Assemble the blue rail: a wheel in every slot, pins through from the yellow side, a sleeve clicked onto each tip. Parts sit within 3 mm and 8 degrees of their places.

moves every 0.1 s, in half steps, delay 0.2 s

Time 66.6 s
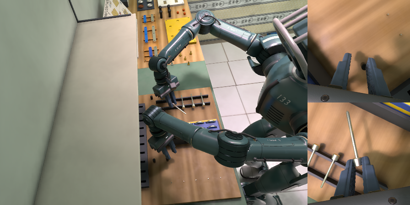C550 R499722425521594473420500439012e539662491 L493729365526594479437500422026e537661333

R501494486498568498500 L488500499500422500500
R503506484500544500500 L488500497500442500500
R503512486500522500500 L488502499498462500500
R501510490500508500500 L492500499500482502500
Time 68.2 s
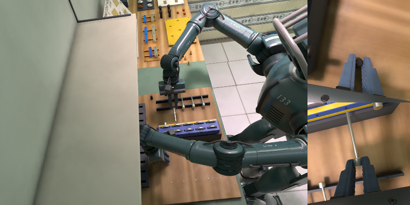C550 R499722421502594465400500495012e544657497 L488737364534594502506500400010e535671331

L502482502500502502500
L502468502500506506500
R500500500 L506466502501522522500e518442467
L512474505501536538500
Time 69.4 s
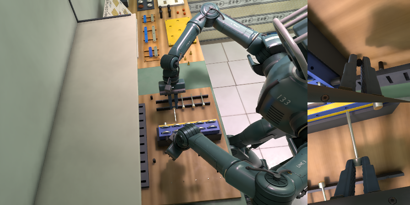C550 R499722421502594465400500495012e544657497 L495726368467588535428501431009e556657292

Re500494498 L513490511546552527500e544628437
L512490507545548521500
L515488509547550517500
L519488513551552515500
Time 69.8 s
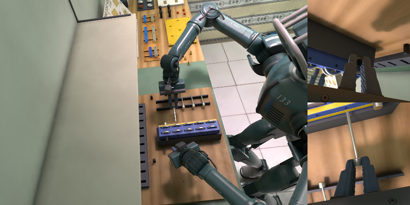C550 R499722421502594465400500495012e544657497 L497724370470566569409501459009e564675279

L517488519543544511500
L512494527530528506500
L506500526514512503500
L503504516
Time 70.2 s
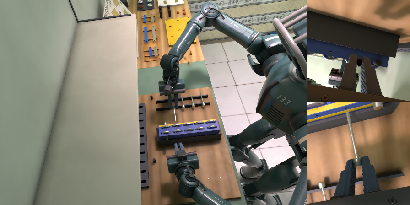C550 R499722421502594466400500495012e544656497 L501722373491538592400500491009e566694278

hold
hold
hold
R500508496 L500502500
R501514490 L502504502
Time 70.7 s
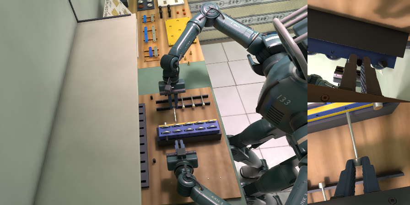C550 R499722421502594465400500495012e544656497 L501723376494535594400500494009e565698280

R501512486
R501504482
R502500476
R502500470502500500500
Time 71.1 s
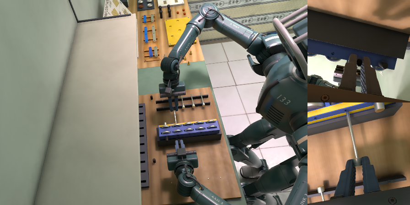C550 R499724419502594466400500495012e543657496 L501723376494535594400500493009e565698280

R502500468
R502500468
R502500468
R500500468
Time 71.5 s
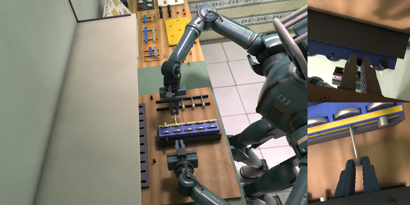C550 R500724413502594467400500494013e541656491 L501723376494535593400500493009e565698280

R500500468
R502500468
R502500468
R502500472
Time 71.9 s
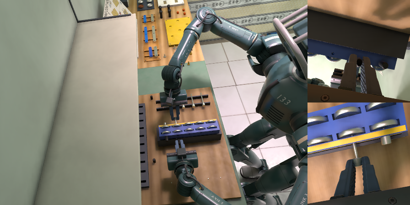C550 R500724406502594467400500495012e539655486 L501723376494535593400500493009e565698280

R501500484
R500500494
hold
hold
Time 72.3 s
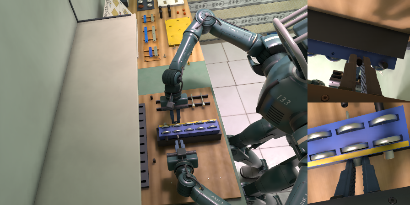C550 R500724402502594467400500495012e537655482 L501723376494535593400500493009e565698280

R500500500500500500510
R500500500500500500506
hold
hold
R500500504
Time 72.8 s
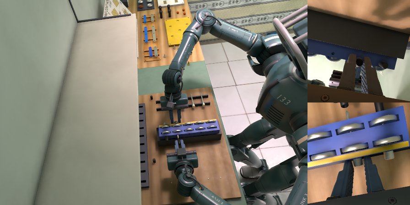C550 R500724402502594467400500495018e537655482 L501723376494535594400500493011e565698280

R499498512498500500500
R499496520
R499496520
R499498514
hold
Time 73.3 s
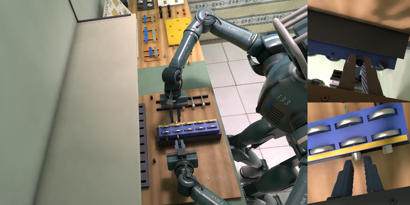C550 R500723405502594466400500495018e538655485 L501723376494535593400500493011e565698280

hold
R500500500500500500481
hold
hold
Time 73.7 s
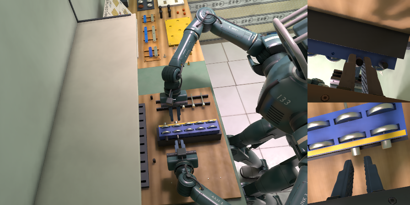C550 R500723406502594466400500495018e538655486 L501723376494535593400500493011e565698280

hold
hold
hold
R500500498 L500500500500500500490
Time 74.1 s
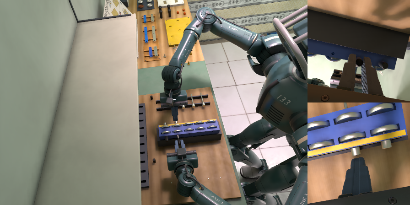C550 R500723406502594466400500495000e538655486 L501723376494535593400500493011e565698280

R500500494 L500500506
R501500490 L499500512
R501500492 L499500516
L499500516
L499502516
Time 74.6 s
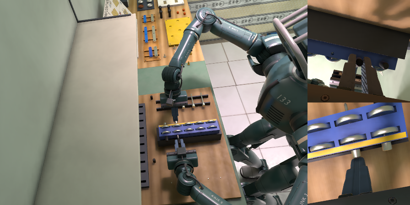C550 R500723404502594466400500495000e538655485 L501723377494535594400500493011e564698281

R500500498 L499502516
R500498494498500500500 L501500516500502500500
R503498490496500500500 L503500514502502500500
R503498484494500500500 L505500518
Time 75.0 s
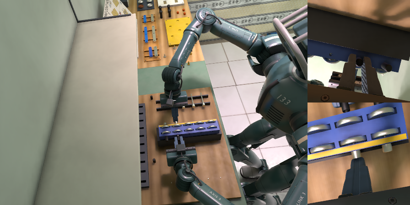C550 R500723404502594466400500495000e538655484 L501723381494535594400500494011e562698282

R505498478492498499500 L504500524
R504496472 L506500530502504498500
R506494468490498501500 L508500535
L510500535504504500500
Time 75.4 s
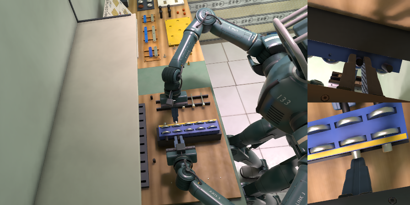C550 R500723404502594465400501495000e538656485 L501723381494535593400500493011e562698283

L508500527504504500500
hold
L508500527
hold
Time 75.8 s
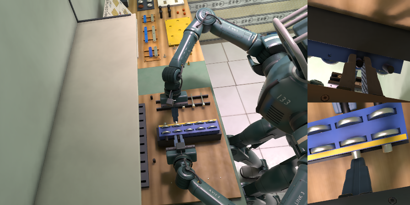C550 R500723404502594465400500495000e538655485 L501723382494535594400500494011e562699283

hold
R503498478494498500500 L507500520
R503498488496498500500 L505500510502502500500
R500500496498500500500 L502498502500500500500
R500500504498500500500 L500498496
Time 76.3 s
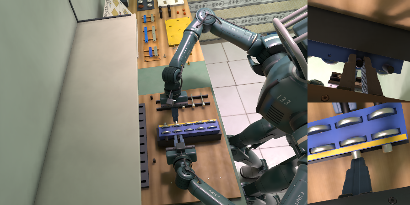C550 R500723404502594465400500495000e538655485 L501723382494534594400500494011e561699283

L500498494
R500502504500500500500
hold
hold
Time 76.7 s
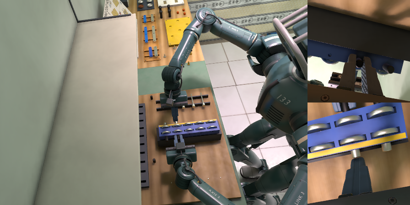C550 R500723405502594465400500495000e538655485 L501723382494535594400500494011e562699283

L500500494500500500511
hold
hold
hold
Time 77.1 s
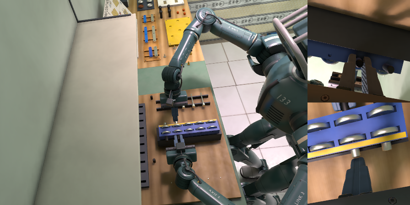C550 R500723405502594466400500495000e538655485 L501723382494535594400500494016e562699283

hold
R500490506 L501498490
R499480516500500500528 L501496478500500500506
R506468534 L507490460494500500500
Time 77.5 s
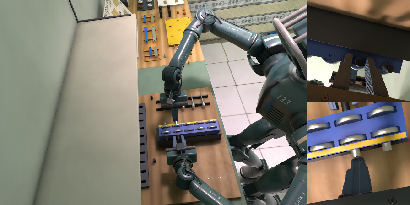C550 R500723405502594466400500495000e538655485 L501723381494535594400500494022e562699283

R514464553 L516482447484500499500
R523462574 L530468440468500498500e528430466
R530466584e553492570 L542458443452502497500e526412470
R533472582e558494568 L546456447450500499500
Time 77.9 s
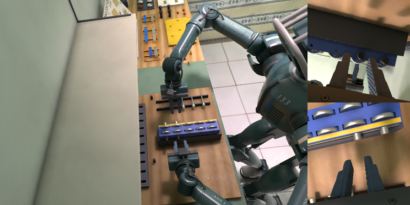C550 R502716413502594465400500495024e542654491 L503720372494542591400500494028e566696279

R531476576 L541460453456500497500
R524484558 L530470464472500498500
R515488539 L522478475486502499500
R509494521 L513490487
